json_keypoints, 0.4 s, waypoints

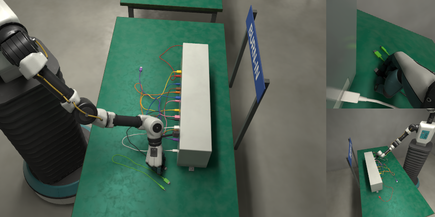R 286 -672 -4, 17 -24 -96, -80 -60 0, 7, tips 17 30 106, 18 61 108, 7 44 74, -10 40 66, -22 39 59. Base. Camera -131 -1110 1344, 39 42 -82, 77 -64 3
{"arm": {"points": [264.9, -643.5, 110.7, 296.7, -663.7, -4.0, 274.9, -680.1, -3.9], "thumb": [17.2, 30.0, 106.3], "index": [17.9, 61.0, 108.3], "middle": [6.5, 43.5, 74.0], "ring": [-9.9, 40.3, 65.8], "little": [-21.5, 39.3, 59.1]}, "base": [0.0, 0.0, 0.000]}

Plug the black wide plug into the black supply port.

{"arm": {"points": [264.4, -642.6, 106.2, 293.1, -664.7, -8.6, 277.1, -676.7, -8.5], "thumb": [18.4, 40.5, 101.9], "index": [20.0, 51.2, 102.7], "middle": [6.5, 43.5, 71.0], "ring": [-9.9, 40.3, 62.8], "little": [-21.0, 39.3, 56.1]}, "base": [-0.1, -0.1, 0.000]}
